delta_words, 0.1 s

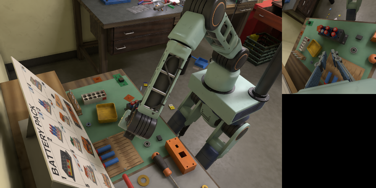R 28 702 588, -9 78 62, 90 34 -28, 20. Base. Camera 795, 7 67 74, 99 -11 0

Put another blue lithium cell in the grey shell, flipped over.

R left 9 down 6 near 30 tipnear 14 cw 10 tipleft 3 B500500500
